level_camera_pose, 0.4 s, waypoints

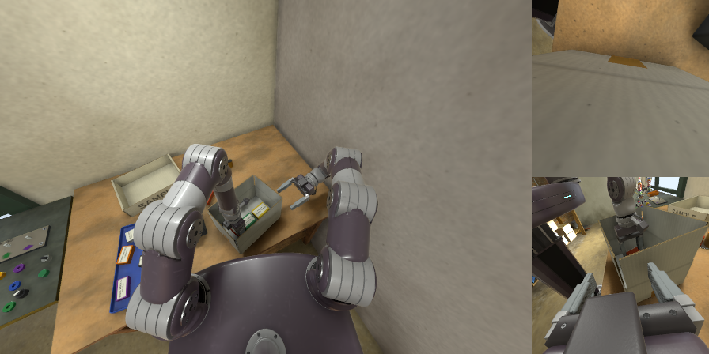R 90 701 409, -82 28 -50, -51 4 86, 94. L -137 825 321, 0 100 1, -69 0 72, 63. Base. Camera 869, 0 80 60, 100 0 0
R522675352418528450449504586094 L466706330500600501431500572063 B500500500

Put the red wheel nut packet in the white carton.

R522675353418528450449504586094 L466708330500600499431500572064
